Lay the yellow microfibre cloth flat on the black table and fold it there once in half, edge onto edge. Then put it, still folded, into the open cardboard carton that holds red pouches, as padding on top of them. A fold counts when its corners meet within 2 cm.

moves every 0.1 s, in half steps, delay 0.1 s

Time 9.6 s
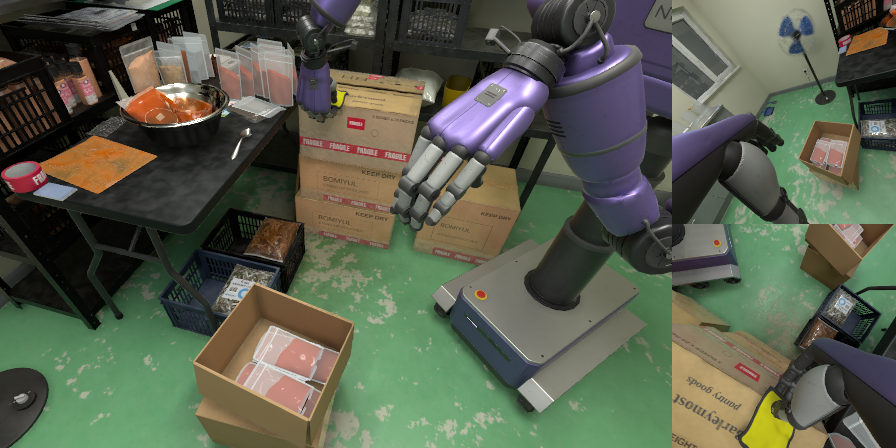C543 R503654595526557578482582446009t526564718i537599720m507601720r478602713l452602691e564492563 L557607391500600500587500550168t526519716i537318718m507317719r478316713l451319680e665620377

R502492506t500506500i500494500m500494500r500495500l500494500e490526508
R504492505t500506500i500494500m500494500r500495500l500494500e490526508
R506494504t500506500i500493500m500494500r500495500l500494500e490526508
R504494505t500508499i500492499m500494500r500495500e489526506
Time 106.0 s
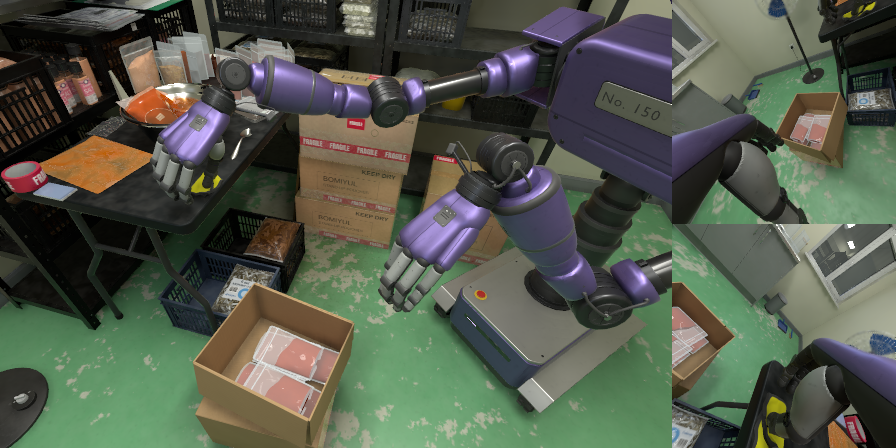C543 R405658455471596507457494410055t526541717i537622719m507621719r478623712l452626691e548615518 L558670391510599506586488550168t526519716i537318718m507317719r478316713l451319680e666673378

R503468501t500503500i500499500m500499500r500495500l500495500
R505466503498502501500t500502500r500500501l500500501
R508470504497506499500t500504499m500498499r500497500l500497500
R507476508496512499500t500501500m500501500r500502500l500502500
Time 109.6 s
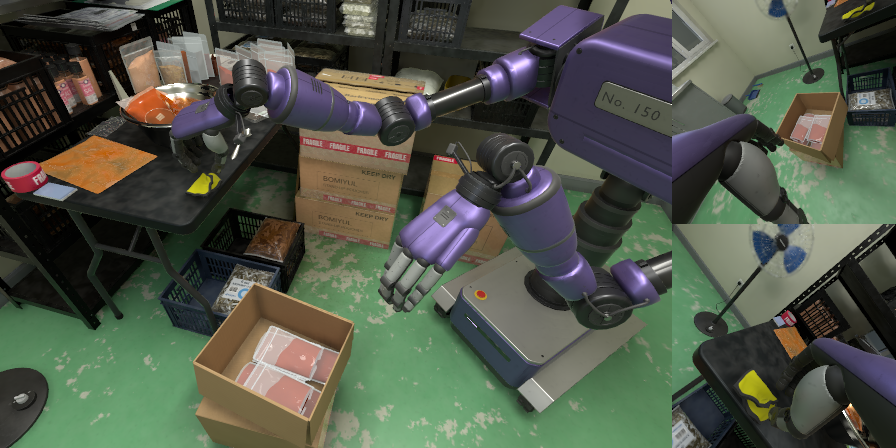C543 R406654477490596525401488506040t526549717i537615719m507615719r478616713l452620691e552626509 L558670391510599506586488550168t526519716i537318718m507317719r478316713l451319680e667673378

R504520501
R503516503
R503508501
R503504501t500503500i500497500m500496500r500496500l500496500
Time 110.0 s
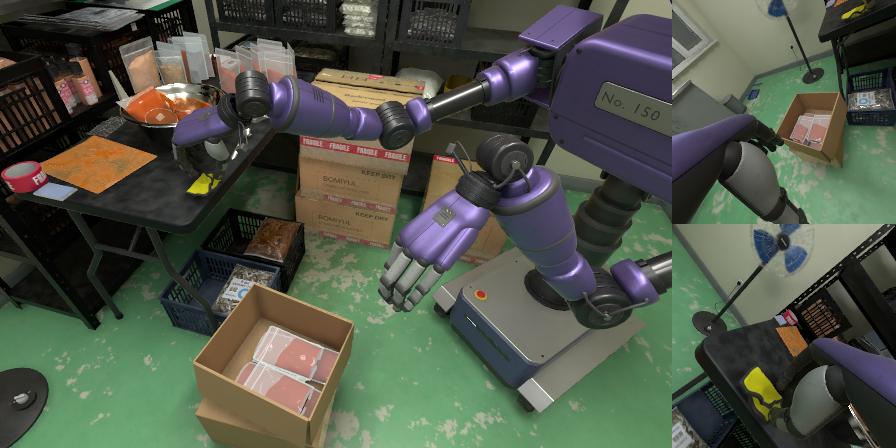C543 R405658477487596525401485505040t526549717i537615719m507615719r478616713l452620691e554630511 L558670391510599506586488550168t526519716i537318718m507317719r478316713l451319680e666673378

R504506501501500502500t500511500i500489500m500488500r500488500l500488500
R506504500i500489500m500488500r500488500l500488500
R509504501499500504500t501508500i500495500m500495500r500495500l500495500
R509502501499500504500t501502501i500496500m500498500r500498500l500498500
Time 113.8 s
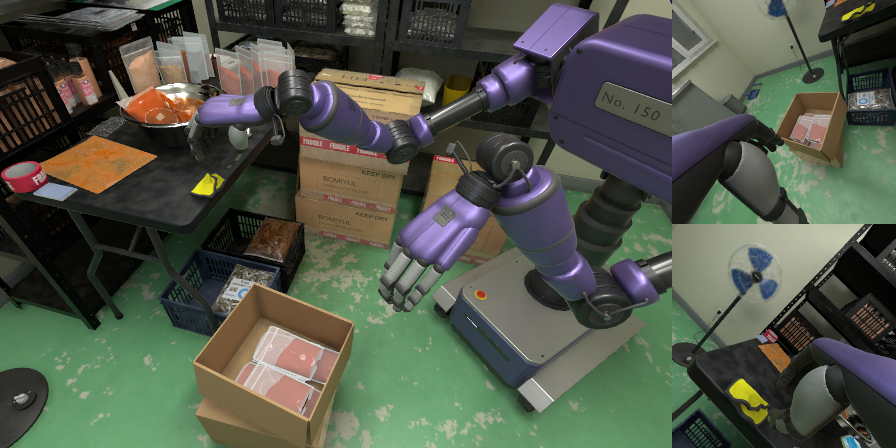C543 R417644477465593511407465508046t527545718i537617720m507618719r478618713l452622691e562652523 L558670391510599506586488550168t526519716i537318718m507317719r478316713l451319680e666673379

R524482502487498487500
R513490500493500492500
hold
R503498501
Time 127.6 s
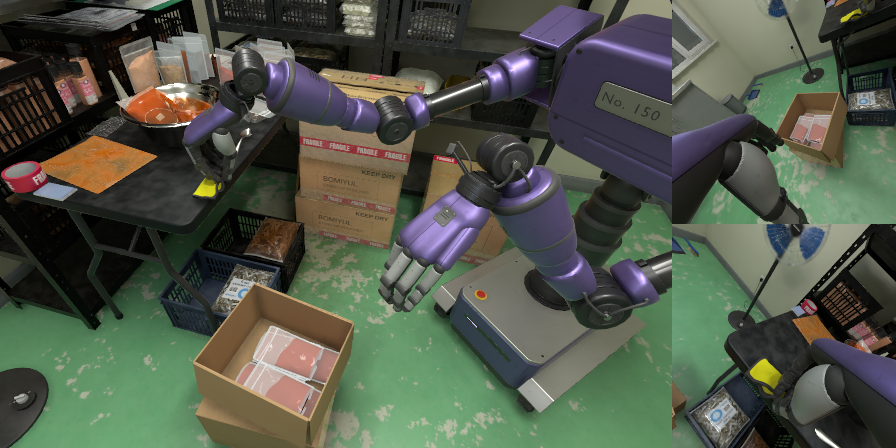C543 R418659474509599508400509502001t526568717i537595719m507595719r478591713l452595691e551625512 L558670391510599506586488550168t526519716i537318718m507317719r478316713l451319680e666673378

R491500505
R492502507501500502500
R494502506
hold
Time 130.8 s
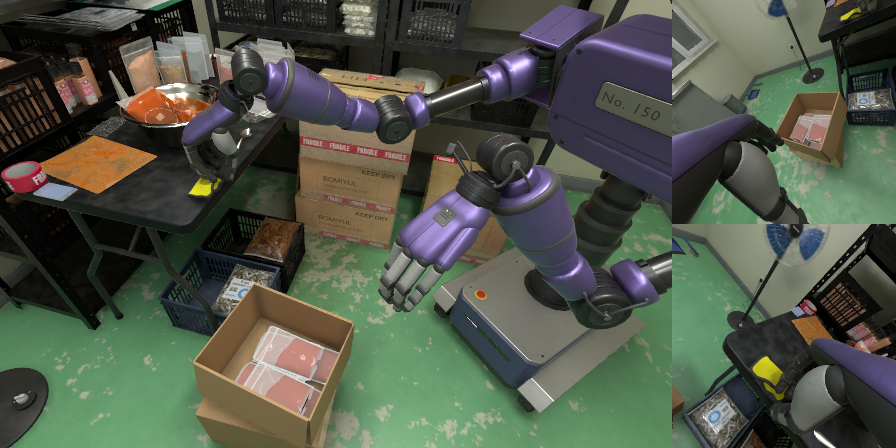C543 R417659475507599508400506501027t526555717i536607719m507609719r479607712l452609691e552627513 L558670391510599506586488550168t526519716i537318718m507317719r478316713l451319680e666673378

R507502502
R505500503i501504501
R503502503500500500500
R503500503
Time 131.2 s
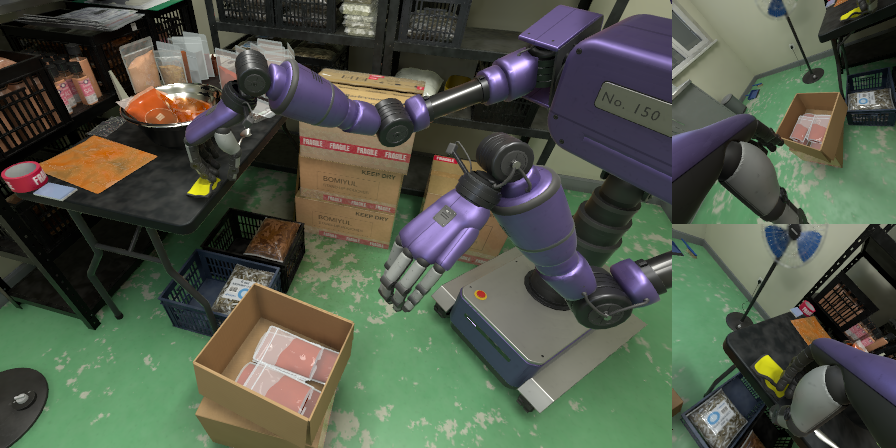C543 R419659475505600508400505502031t526554717i537612719m507610719r478611713l452614691e553630514 L558670391510599506586488550168t526519716i537318718m507317719r478316713l451319680e666673378

R503492503501502502500i500501501
R503484501501502504500i500500501
R504476501499500504500
R505470503499500504500i500498500
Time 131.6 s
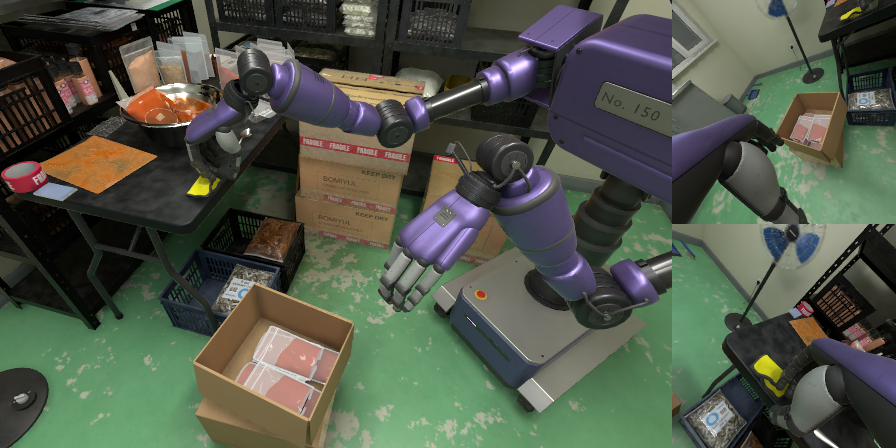C543 R419657475503600508400503502032t526553717i537613720m507610719r478611713l452614691e553631514 L558670391510599506586488550168t526519716i537318718m507317719r478316713l451319680e666673378

R505468503499500504500i500497499
R504470501500500506500t500496500i500502499m500505500r500505500l500505500
R507474502498502511500t500490500i500509499m500510500r500510500l500510500
R509474501497504516500i500509500m500509500
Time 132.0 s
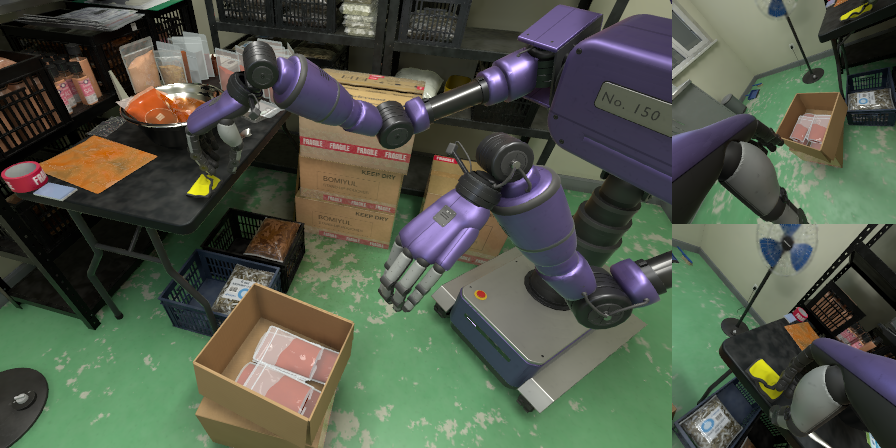C543 R419650475497600508400497502036t526551717i537613719m507613719r478614713l452618691e554634516 L558670391510599506586488550168t526519716i537318718m507317719r478316713l451319680e666673379

R511476502496504518500
R511476502496504518500
R511476502495504516500
R509476503495504516500
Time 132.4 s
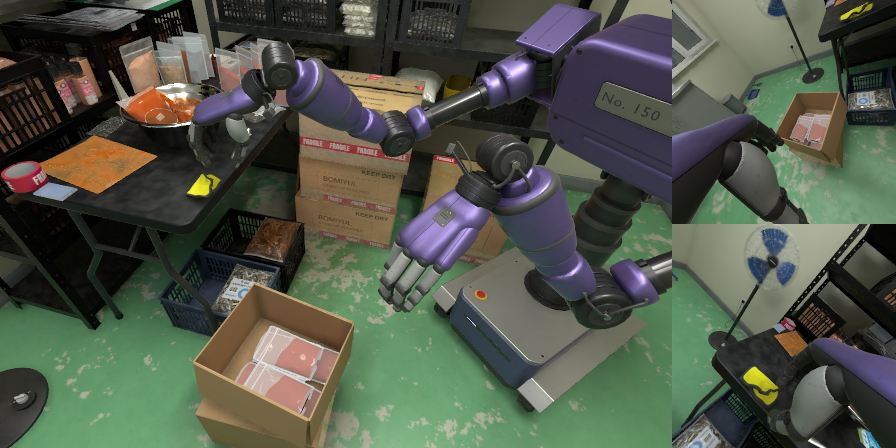C543 R421645475482598504402481506050t526544717i537620719m507620719r478621713l452624691e559645520 L558670391510599506586488550168t526519716i537318718m507317719r478316713l451319680e666673378

R509480503496504512500
R507488502496502508500
R503492501
R501498502502500499500
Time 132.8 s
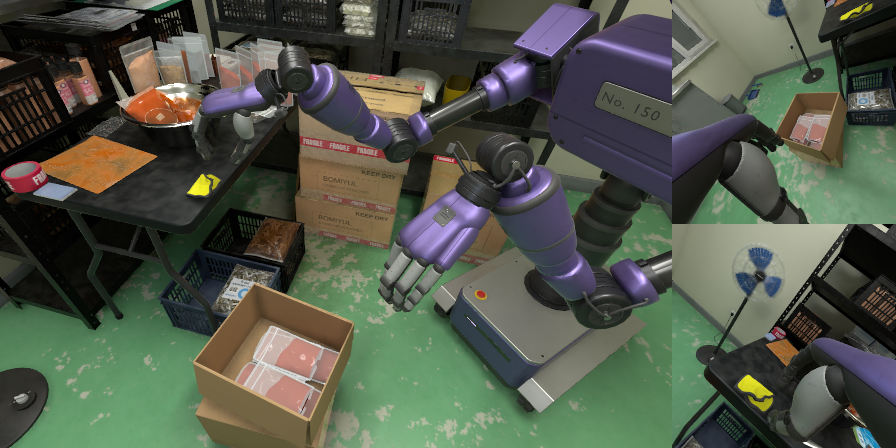C543 R421641475472596502404472508050t526544717i537620719m507620719r478621713l452624691e561650522 L558670391510599506586488550168t526519716i537318718m507317719r478316713l451319680e666673378

hold
hold
R498504501501496497500t500505500i500497500m500496500r500495500l500496500
R493512498504492494500i500496500m500495500r500494500l500495500
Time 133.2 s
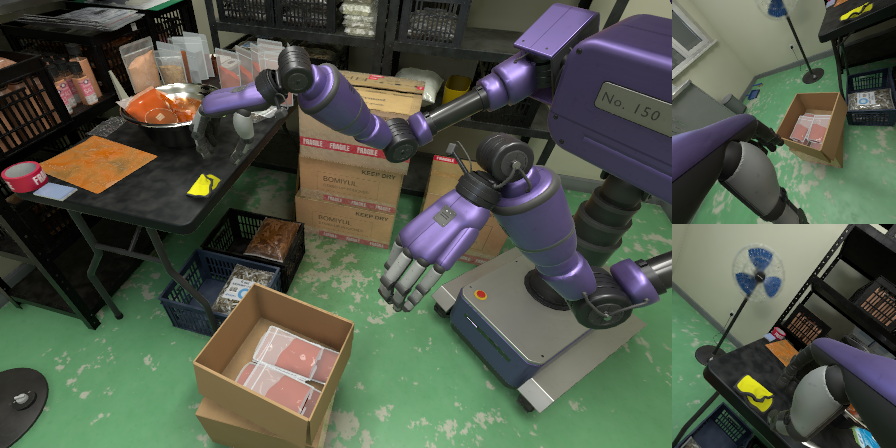C543 R421641475473596502404473508050t526544717i537620719m507620719r478621713l452624691e561649522 L558670391510599506586488550168t526519716i537318718m507317719r478316713l451319680e666673379

R487518498507490489500t500505500i500496500m500495500r500494500l500495500
R484520497508486487500t500504500i500496500m500495500r500495500l500495500
R482520498509484489500i500496500m500496500
R482522498509482489500t500503500i500496500
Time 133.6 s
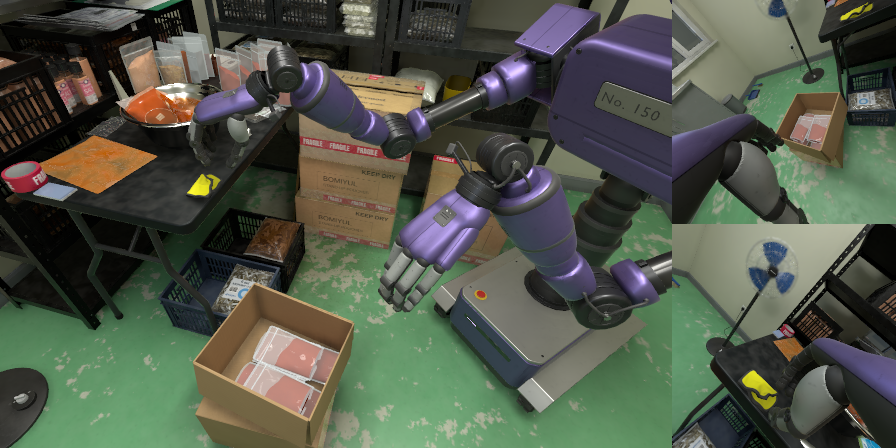C543 R418646475482598507402482497037t526550717i537614719m507613719r478613713l452617691e557641521 L558670391510599506586489550168t526519716i537318718m507317719r478316713l451319680e666673378

R482524496507484489500t500504499
R484524495506486492500t500501500
R491522497505490496500t500503500i500499500m500499500
R497522499503494501500t500499501m500499500
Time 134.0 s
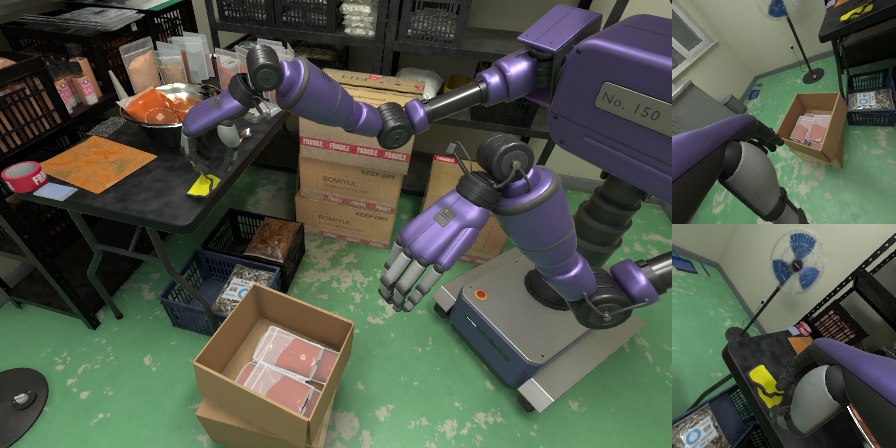C543 R415653474492599512401494484032t526553717i537611719m507611719r478612713l452616691e553633518 L558670391510599506586489550168t526519716i537318718m507317719r478316713l451319680e667673378

R502522499t500502500i500498500
R503522501t500499500i499500500m500501500
R503518501t500499500i500501500m500501500
R503512501
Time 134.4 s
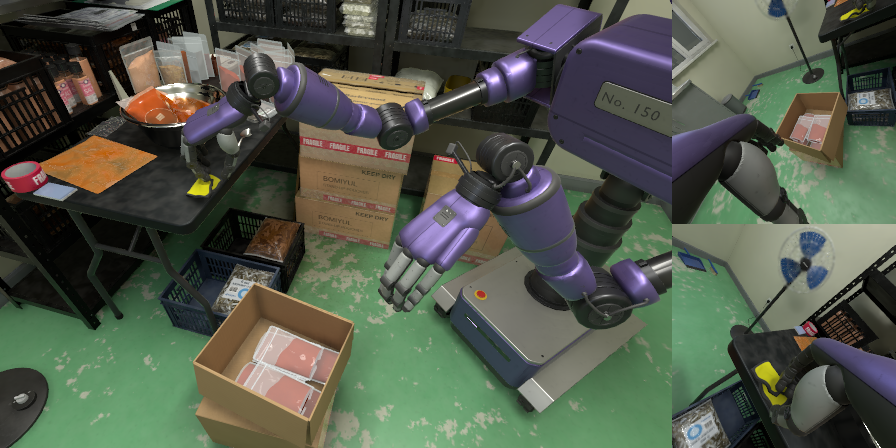C543 R414658474491599513402493483030t526554717i537610719m507611719r478612713l452616691e555637520 L558670391510599506586488550168t526519716i537318718m507317719r478316713l451319680e666673378

R503508501
R503506501
R500504500
Rt500504500i500497500m500496500r500495500l500496500
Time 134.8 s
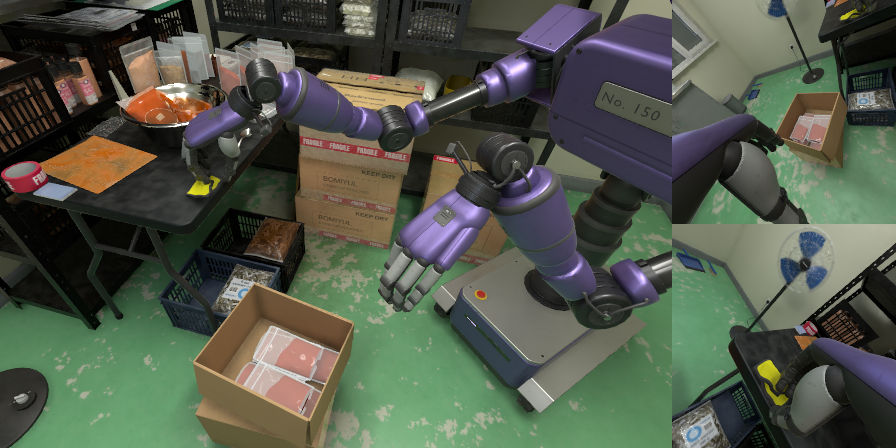C543 R414659474490599512402492483032t526553717i537611719m507611719r478612713l452616691e555638520 L558670391510599506586488550168t526519716i537318718m507317719r478316713l451319680e666673379

R500502500500500500500m500495500r500494500l500495500
R498502501499500503500t500504500i500497500m500495500r500494500l500495500
R497502499t500504500i500496500m500495500r500494500l500495500
R497502499501500502500t500504500m500495500r500494500l500495500
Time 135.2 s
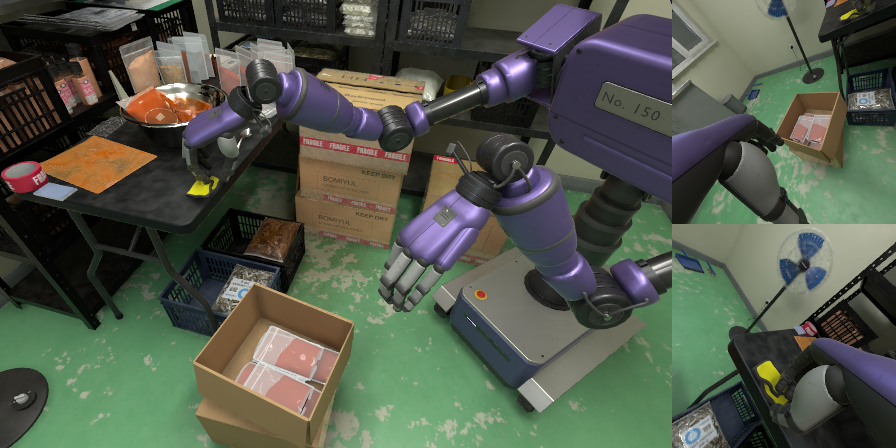C543 R413659474489599512402491483023t526557718i537607719m507606719r478605713l452610691e555638520 L558670391510599506586488550168t526519716i537318718m507317719r478316713l451319680e666673378

R497502499501500502500t500505500i500497501m500495500r500494500l500495500
R496504501499500504500t500506499i500497500m500495500r500494500l500495500
R496504501497500505500t500508499i500495500m500495500r500494500l500495500
R496506501500500506500t500509499i500495500m500495500r500494500l500495500
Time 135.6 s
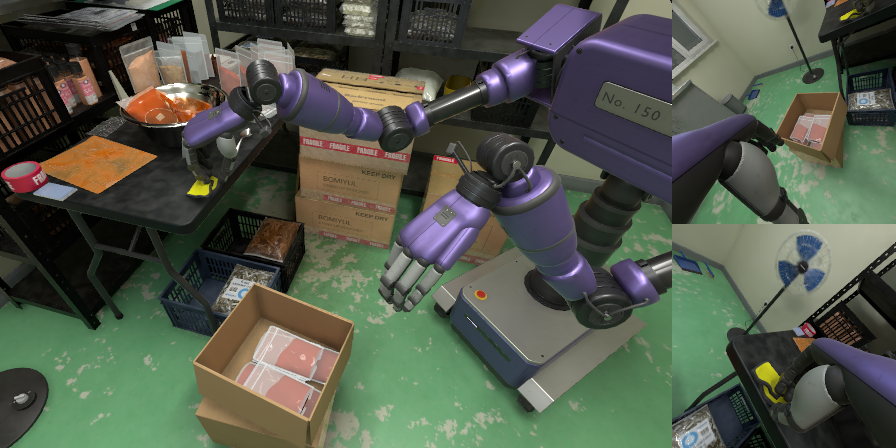C543 R412659473487598511402489483017t526557719i537602719m507599719r478597713l452603691e556639520 L558670391510599506586488550168t526519716i537318718m507317719r478316713l451319680e666673378

R496506501500500506500i500495500m500495500r500494500l500495500
R498504501499500504500t501504500i500495500m500495500r500494499l500495500
Rt501505500i500495500m500495500l500495500
R500504500i500495500m500495500l500495500
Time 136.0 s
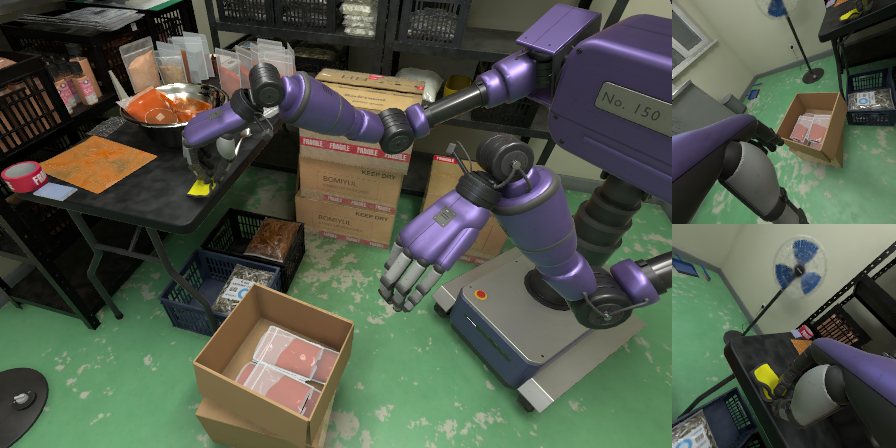C543 R411659474483598511403485483001t526567718i537596720m507592719r478589713l452597691e556641521 L558670391510599506586488550168t526519716i537318718m507317719r478316713l451319680e666673378

Rt500505500i500494500m500496500l500496500
Rt500506500i500493500m500497500
Rt500506500i500496499
Ri500496499
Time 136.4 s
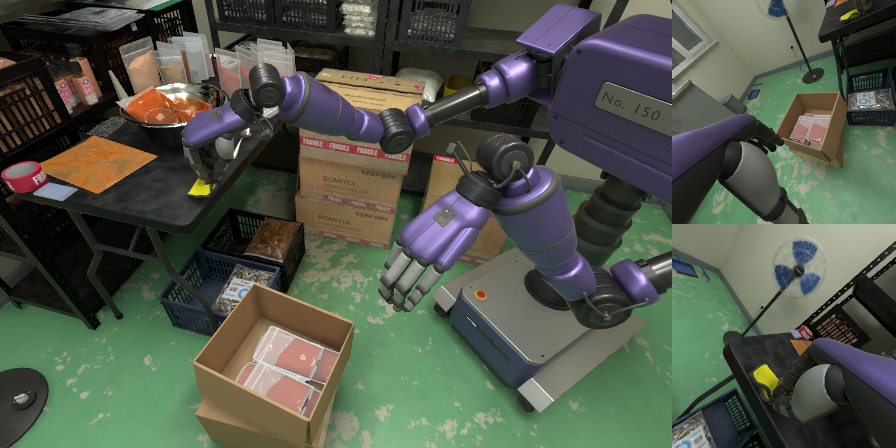C543 R411659474483598511403485483000t526571718i537592721m507588720r478588712l452592691e557641521 L558670391510599506586488550168t526519716i537318718m507317719r478316713l451319680e666673379

Rt501510496i499491497m500497498
Rt502519493i499487495m500495497
Rt503524491i498484494m500494497
R502504499500500500500
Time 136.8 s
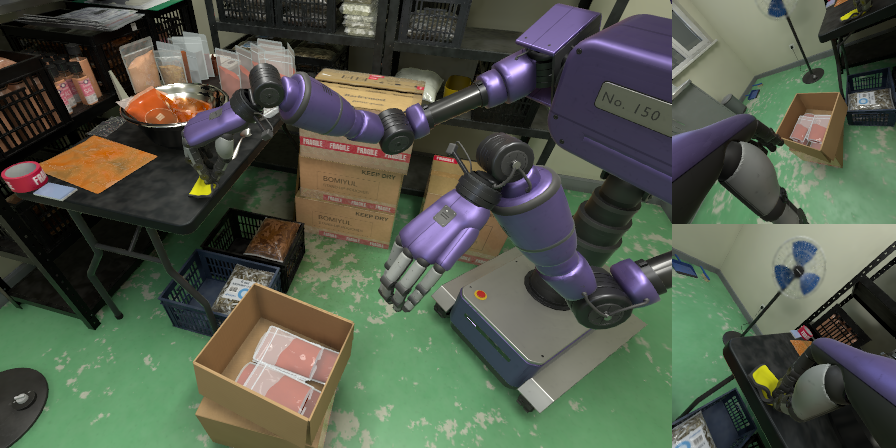C543 R411659473483598511403485483000t525574717i537591720m507587719r478588712l452592691e557641521 L558670391510599506586488550168t526519716i537318718m507317719r478316713l451319680e666673379

hold
R503504501
R503504501
R501504502
R499502503
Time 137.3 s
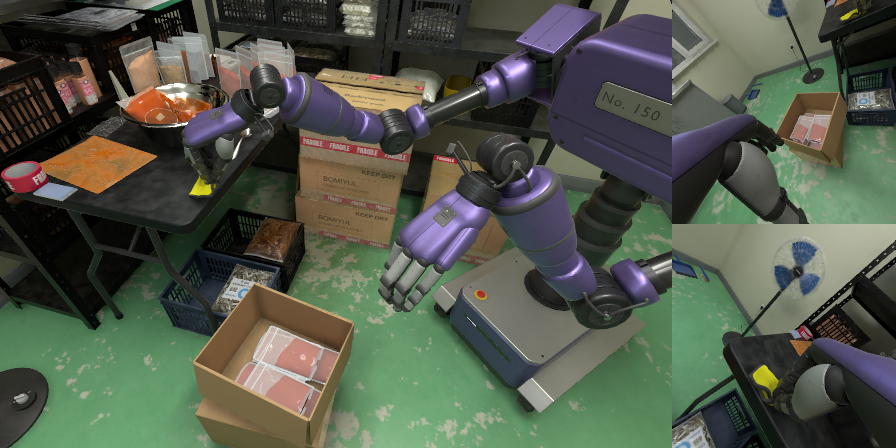C543 R411659473483598511403485483000t524574717i536591720m506586719r478588712l452592691e557641521 L558670391510599506586488550168t526519716i537318718m507317719r478316713l451319680e666673378

R496500501
R494498502500500500500t504522492i499485494
R496496501499500504500t503510495i500498499m501504499r500507501l499507501
R498496501498500507500t503491499i500513500m499524505r500521501l499518501
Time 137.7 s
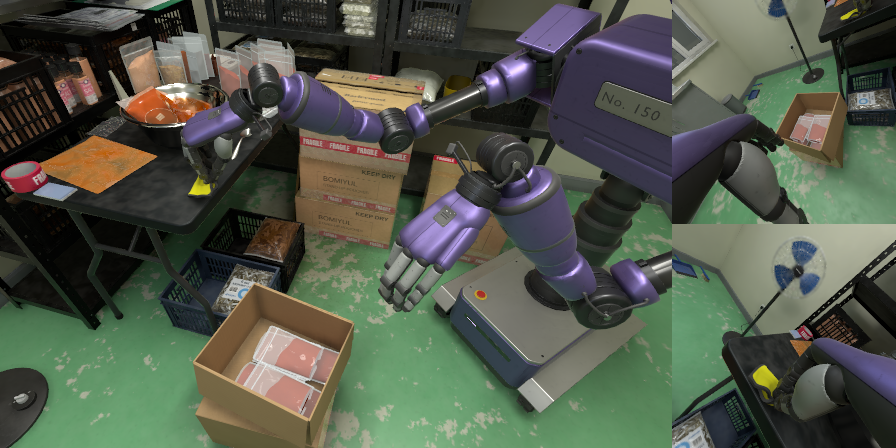C543 R410659474483598511403485483000t525574717i537591720m506587719r478588712l452592691e556641521 L558670391510599506586488550168t526519716i537318718m507317719r478316713l451319680e666673379

R501498502499500509500t502478501i500521500m499524503r500528502l501520500
R500496500499500509500t502478502i500524499m501514499r501518500l501514499
R502496499498500507500t499481501m501511497r500510499l501511499
R503496501498500507500t499487501l500509500
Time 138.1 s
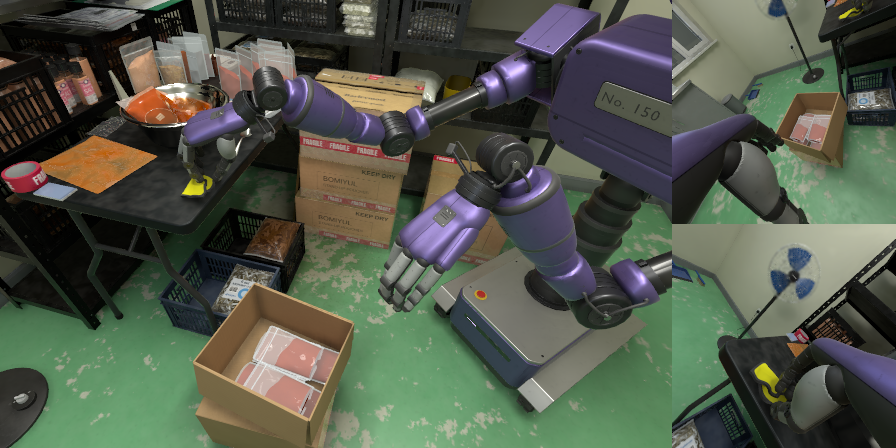C543 R409658474476597510404478483031t527555717i537614720m507610720r478616714l452614691e558645523 L558670391510599506586488550168t526519716i537318718m507317719r478316713l451319680e666673379

R501498502499500509500t500491500m500506500l500506500
R501500502498500507500t500494500
R500500500500500506500t500495500
R500500500500500506500
